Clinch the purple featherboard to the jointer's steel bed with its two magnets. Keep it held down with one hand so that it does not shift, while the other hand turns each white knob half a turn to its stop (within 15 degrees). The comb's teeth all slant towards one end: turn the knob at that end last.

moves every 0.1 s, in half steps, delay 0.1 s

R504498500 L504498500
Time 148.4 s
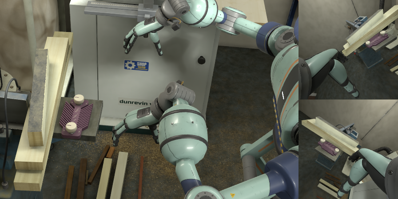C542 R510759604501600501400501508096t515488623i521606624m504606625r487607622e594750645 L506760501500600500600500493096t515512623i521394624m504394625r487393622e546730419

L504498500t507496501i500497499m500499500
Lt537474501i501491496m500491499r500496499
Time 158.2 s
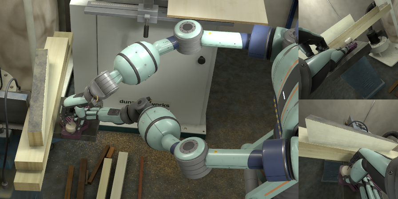C542 R451801552486597480417500555017t514525624i516571625m506544568r490540560e549734593 L475818566470595507592531477030t555396575i527357597m504346601r482356598e548759483

R508502503481586517500m500500497r500501497 Li498503503
R508502501483590519500 Lm502518516
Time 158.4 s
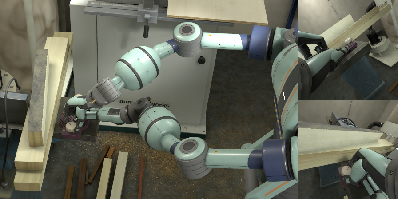C542 R452801552474594480438499579017t515525624i515570625m506544566r490541559e548735589 L475818566470595507592531477030t555396575i527357597m504346601r482356598e548759483

R510502501487588521500i502484496m500500497r500501498
R508502501493566518500
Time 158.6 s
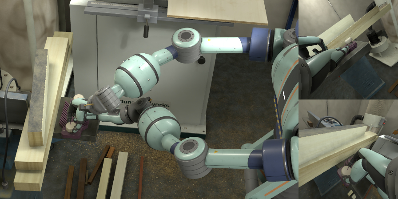C542 R452801552461591487467500595017t514525624i515570625m506544564r490541557e547737581 L475818566470595507592531477030t555396575i527357597m504346601r482356598e548759484

R508502501497542512500m500501498r500501499 Li498502503r501506506
R506500504498520506500
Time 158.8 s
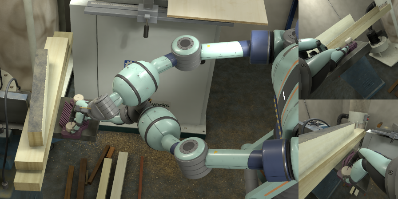C542 R452801552454589493484500599017t514525624i515570625m506544563r490542557e547739575 L475818566470595507592531477030t555396575i527357597m505346601r483356598e548759484

hold
Li498502502m501519517
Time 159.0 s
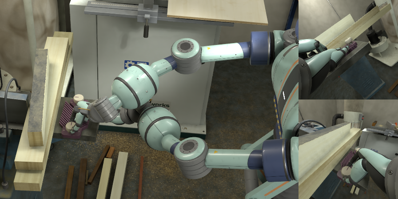C542 R452801552453588494486500599018t514525624i515570625m506545563r490542556e547739574 L475818566470595507592531477030t555396575i526356597m505346601r483356598e548759483

R504500506 Li498503503
Rt503515496i501488497r500501500 Li498503502r501505506
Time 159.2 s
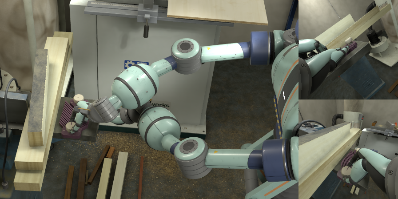C542 R452801552453588494486500599018t514525624i515570625m506545562r490542556e547739574 L475818566470595507592531477030t555396575i526356597m505346601r483356598e548759483

R504500506500498498500t501505499i500496499r500501500
R502500506500494498500t500499500i500501500r500499500 Li499502502r501505505
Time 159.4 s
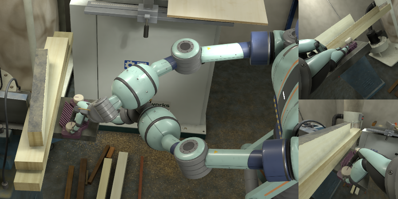C542 R452801552454588494486500599018t515524625i515570625m506545562r490543556e547739574 L475818566470595507592531477030t555396575i526357597m505346601r483355598e548759483

R502500506500492498500r500499500 Lr501506506
R504500504500492498500i500501500 Lr501506505
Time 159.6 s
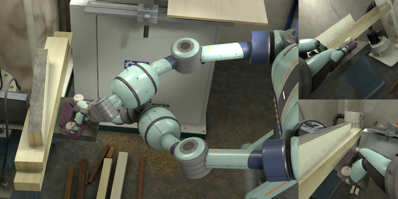C542 R452801552454589493483500599021t515522625i515571625m506545562r490542556e547739576 L475818566470595507592531477030t555396575i526357596m505346601r483355598e548759483

R504500502500490496500t500501500i500502500 Li499503504m501520517r500505505
R502500504502482494500t499499499i500504500 Li500503504
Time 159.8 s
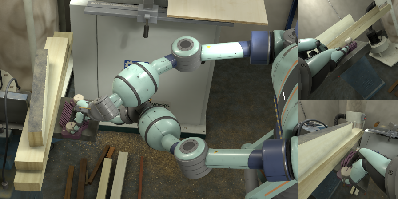C542 R452801552456589491480500598022t515522625i515572625m506545562r490542556e547738577 L475818566470595507592531477030t555396575i526357597m505346601r483356598e548759483

R498500506505458488500t499493499i500507500m500499503r500499503 Li500503503r500506506
R496500504507434482500t500492499i500505500m500499506r500499505 Lm501520518r500505505
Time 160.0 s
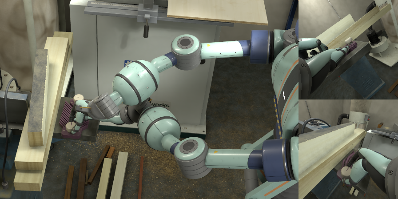C542 R452802552461591487467499594025t514520624i515575625m506545563r490542557e547737581 L475818566470595507592531477030t555396575i526357597m505346601r483356598e548759483

R496498504511418479500t500495500i500502500r500499507
R498498502515414481500t501499500m500500506r500499506 Li500503503r500505506
